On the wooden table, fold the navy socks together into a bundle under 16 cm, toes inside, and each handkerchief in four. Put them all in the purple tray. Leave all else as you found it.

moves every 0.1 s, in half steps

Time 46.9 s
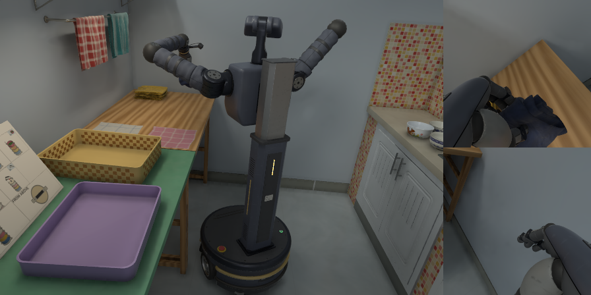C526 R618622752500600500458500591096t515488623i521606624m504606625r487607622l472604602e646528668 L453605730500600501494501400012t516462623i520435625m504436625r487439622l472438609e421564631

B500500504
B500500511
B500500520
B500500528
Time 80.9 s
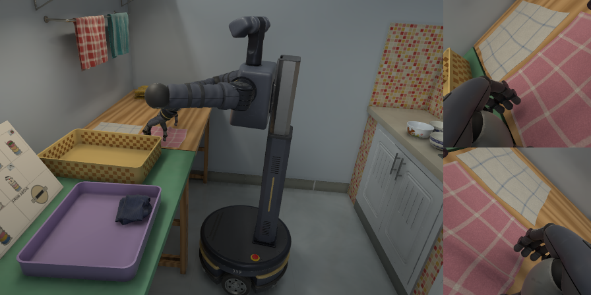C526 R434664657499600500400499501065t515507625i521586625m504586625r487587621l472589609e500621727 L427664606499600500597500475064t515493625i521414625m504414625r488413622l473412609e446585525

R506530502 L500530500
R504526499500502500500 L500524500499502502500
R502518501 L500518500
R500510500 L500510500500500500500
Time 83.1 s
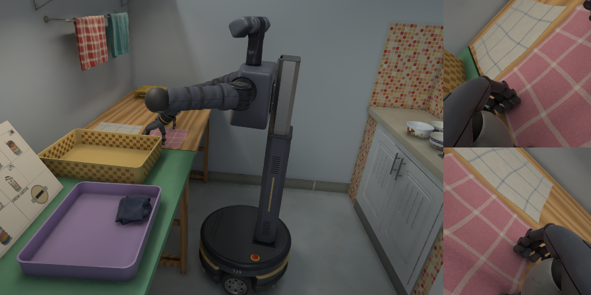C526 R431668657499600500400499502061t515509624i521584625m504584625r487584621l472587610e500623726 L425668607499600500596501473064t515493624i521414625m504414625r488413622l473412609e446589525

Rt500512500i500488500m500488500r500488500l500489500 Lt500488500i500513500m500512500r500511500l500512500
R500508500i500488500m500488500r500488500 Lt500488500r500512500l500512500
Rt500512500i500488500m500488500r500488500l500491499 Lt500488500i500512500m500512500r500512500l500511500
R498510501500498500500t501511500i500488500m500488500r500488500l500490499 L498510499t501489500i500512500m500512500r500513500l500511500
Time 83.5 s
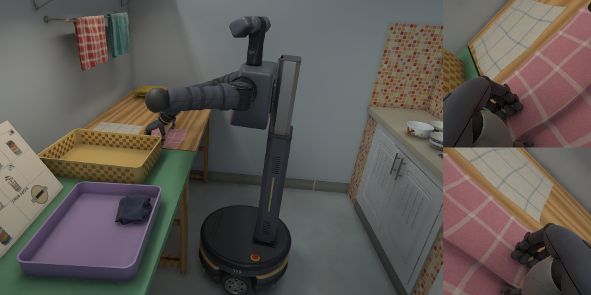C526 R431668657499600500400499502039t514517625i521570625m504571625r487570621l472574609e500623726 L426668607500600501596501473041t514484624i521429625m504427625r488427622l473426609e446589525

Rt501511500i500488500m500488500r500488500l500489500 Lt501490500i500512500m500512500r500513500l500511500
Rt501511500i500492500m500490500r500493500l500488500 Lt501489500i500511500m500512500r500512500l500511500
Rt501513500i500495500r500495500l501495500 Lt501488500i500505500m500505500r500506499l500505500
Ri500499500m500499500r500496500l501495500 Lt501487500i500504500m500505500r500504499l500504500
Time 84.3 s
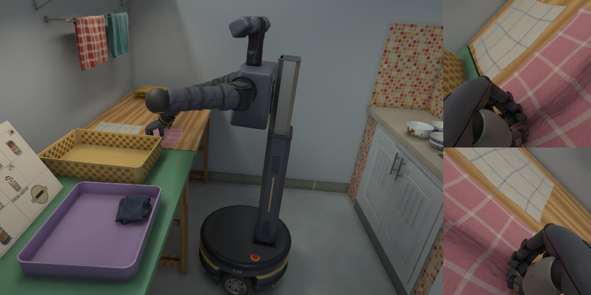C526 R431669657499600500400499501000t516538622i521552624m504554624r487551622l472554609e500623726 L425669607499600501596501474001t516463622i520449624m504445624r488448622l472446610e446589525

L500506500
Rt501509497i500495498m500498499r500499500l500499500 Lt501490497i500506498m500503500r500502500l500502500
Rt501510497i500493498m500498500r500498500l500498500 Li500507498r500502500l500502500
Lt501490497i500508498m500503500r500502500l500503500
Rt501510497m500497500r500498500 Lt501489496i499508497r500502500
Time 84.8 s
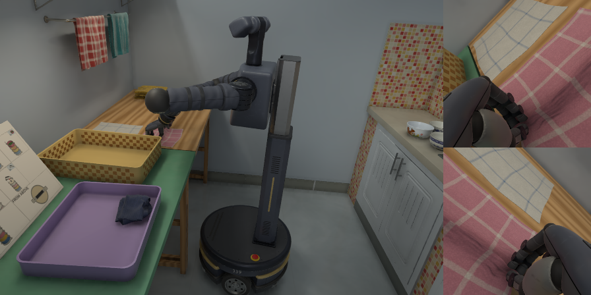C526 R431669657499600500400499501000t516538622i521551624m504551624r487549622l472551609e500623726 L425668607499600501596501474000t516463623i521449625m505449624r488451622l472449610e446589524

R500504500t501511496i500492497r500498500l500498500 L502504501t501488496i499509497m500503500r500502500l501502500
R500492500t501512496m500497499 L502492501t501487496
R500476500 L500476500
R500458500 L500460500i499510496m500502499
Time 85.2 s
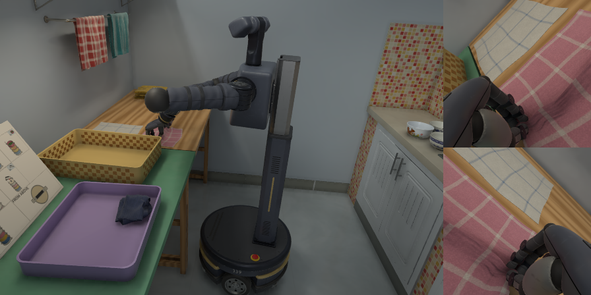C526 R431667657499600500400499501000t516539623i522552625m504549624r487548622l472549609e499623726 L425666607500600501596501474000t516462623i522449625m504451624r488453622l473451610e446588524

R500454500t501512496i499491497m500498499 L502456501t501486495i498511496m500503499
R500470500 L502470501
hold
Rt501512496i498490497m501498500
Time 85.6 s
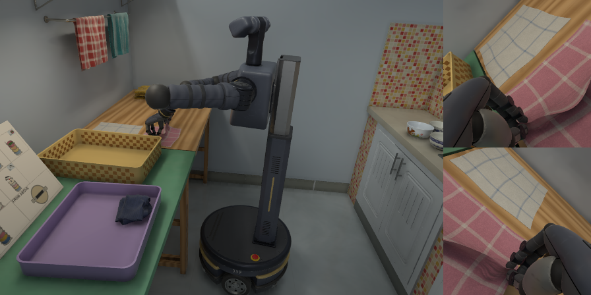C526 R431660657499600500400499501000t516539623i522552625m504549623r487547622l472549609e498620726 L426660607500600501596501473000t515462623i520449626m504452624r488453622l473451610e447585523

Li500511496m500503499
Ri498490496m501497499
Rt501514495i499489496 Lt502485495
Rm500497499 Li499511496
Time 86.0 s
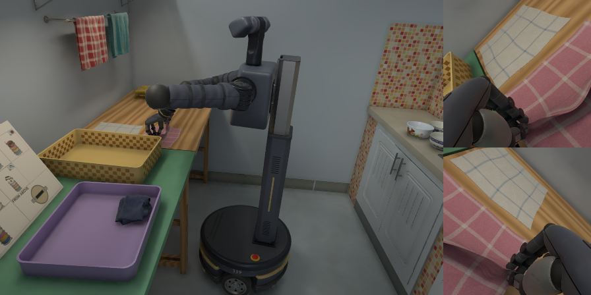C526 R431660657499600500400499501000t515539623i521551626m505548624r487547622l472549609e498620726 L425660607500600501596501473000t515463623i522451625m504452624r488453622l473451610e447585523

Lm500503499
Rm500496499 Lt502484494m500504498
Rt501515495i498489496 Li497511495
R502498501 L500498500
R500484500t501516494i498489495m500496498 L500484500e501486502
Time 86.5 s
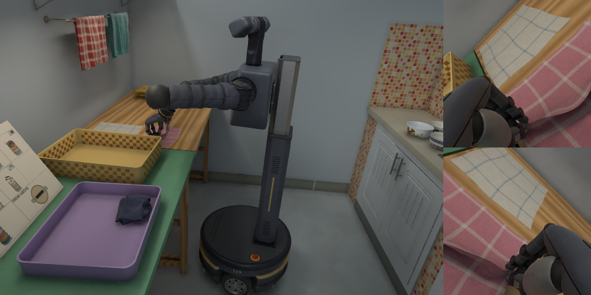C526 R431660657499600500400499501000t515538624i522550626m504548625r487547622l472549609e498620726 L425660607500600501596501473000t515462623i521450625m503452624r488453622l473451610e447585523

R500468500i498488495 L500468500e503472497
R501458498 L500456500
R502454499 L500454500
R502454501 L502456501
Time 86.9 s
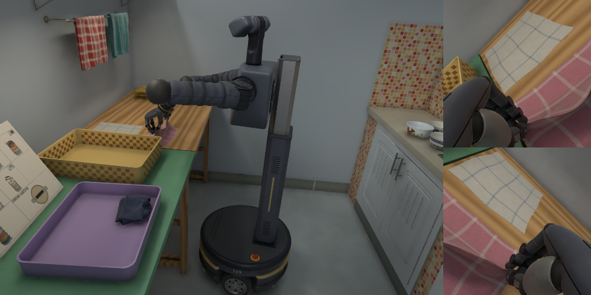C526 R431653657499600500400499501000t516539623i523551626m504548625r487547622l472549609e497616726 L425653607499600501596501474000t514462623i520450625m503452624r488453622l473451610e448580522

R499458502 L500460500
R500474500 L500474500
hold
hold
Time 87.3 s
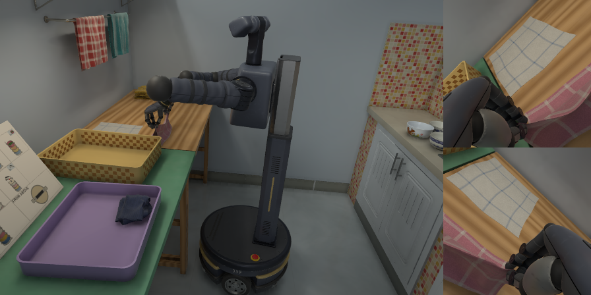C526 R431646657499600500400499501000t516539623i523551626m504548625r487547622l472549609e495614726 L425646607500600501596501473000t514462623i520450625m503452624r488453622l473451610e449577521

hold
hold
R508478502 L508478500
R521456506 L522456504
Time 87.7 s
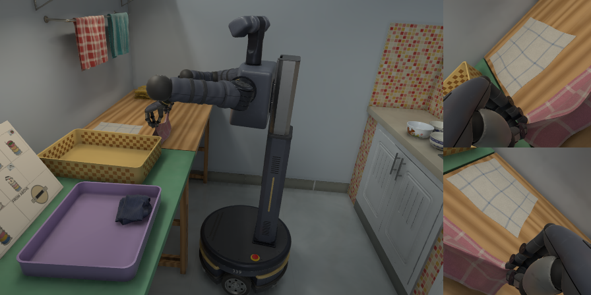C526 R432645657499600500400499501000t516539623i523551626m504548625r487547622l472549609e495613727 L426645607500600501596500473000t514462623i520450625m503452624r488453622l473451610e449576521

R549446511e513470522 L549446509e506462508
R576448516e525472529 L577448514
R590454519500498500500e537474534 L591452517498498499500
R588460519500496500500e540474535 L588458519498496499500
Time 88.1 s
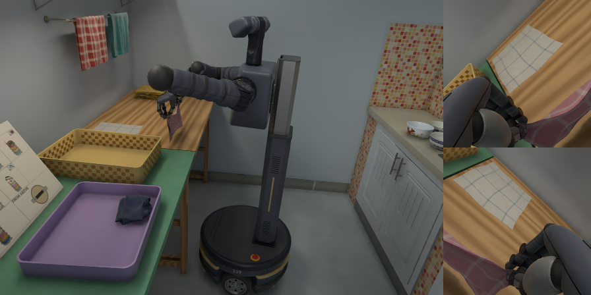C526 R448633660498600500400498500000t516539623i523551626m504548625r487547622l472549609e500608733 L442633610499600500597501475000t514462623i520450625m503452624r488453622l473451610e449568524

R573470515501496498500 L573470515
R551480511 L551482509500498500500
R517508506 L515508506
R484536504 L484534504
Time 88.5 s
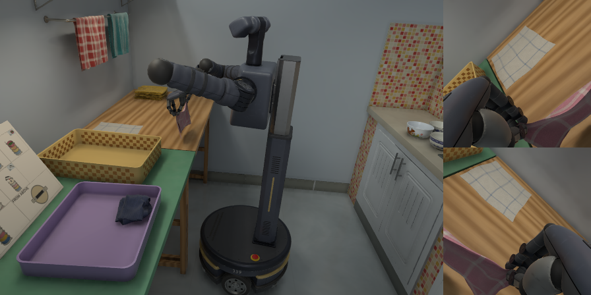C526 R456632663499600500400499499000t516539623i523551626m504548625r487547622l472549609e506605737 L450631612499600500597501476000t514462623i520450625m503452624r488453622l473451610e448564531

R462556503 L462556504
R451564504 L451566506
R447566505 L445568506e489542501
R445564506 L445564506e491536502
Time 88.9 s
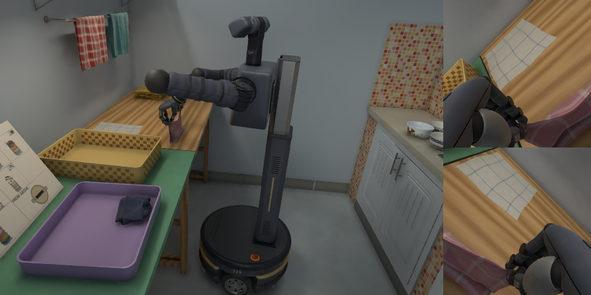C526 R446645664500600500400500499000t516539623i523551626m504548625r487547622l472549609e507612736 L440645613500600500597500476000t514462623i520450625m503452624r488453622l473451610e445573531

R440560507 L442560508e492536500
R438560507 L440560507e492536506
R436558508 L436556506
R434552508 L434552508
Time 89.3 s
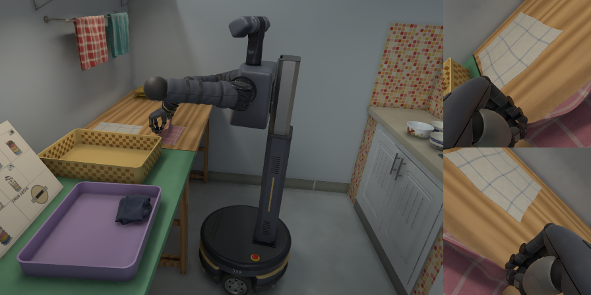C526 R432658665500600500400500499000t515539623i523551626m504548625r487547622l472549609e504617732 L426658614500600500597500476000t514462623i520450625m503452624r488453622l473451610e444580532

R432546509 L430546509
R426538508 L426538508e495520513
R421530508e468504473 L424530507e495512517
R423520509 L423522509
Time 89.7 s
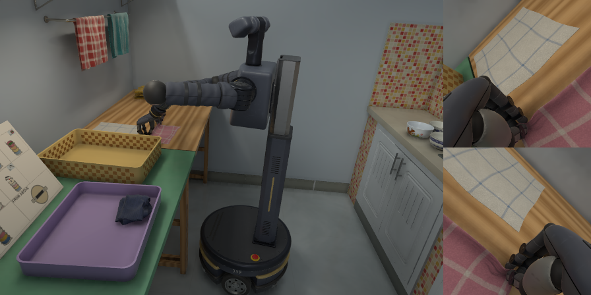C526 R416665667500600500400500499000t516539623i523551626m504548625r487547622l472549609e498620726 L410665616500600500597500476000t514462623i520450625m503452624r488453622l473451610e442585535

R436510508 L436514508
R453508504499500502500i497488495 L453506504t503485495m501504499
R475502502t501509497i498494498m500501500r500504500l499505500 L476500504t502491497i501506498m501498500r499495501l499496500
Rt500497500i499506500m500511501r500513501l499511501 Lt501502500i501493500m501489501r499487501l498490500
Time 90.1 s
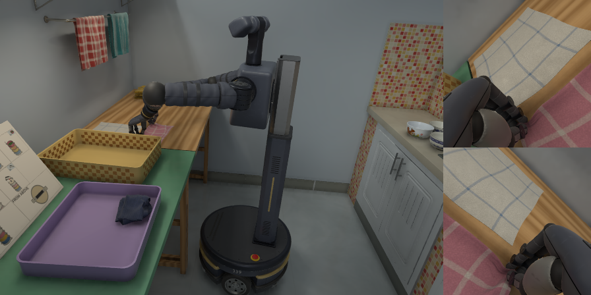C526 R408667668500600500400500499000t515539623i521552626m504548625r487549622l472551609e494620722 L402667617500600500597501476000t514462623i521449626m504450625r487451622l472449610e442587538

Rt500489501i500514500m500518501r500516500l500517500 Lt501510501i501485500m500486500r500483500l498483500
Rt500487501i500516500r501511500 Lt501512502i500484500m500488500r501488499l500485500
Ri500514499m500510500r501508499l501507499 Lt500510501i500488500m500490500r501492499l501492500
Rt500496500i500506499r500505500l501505500 Lr500495500l501495499
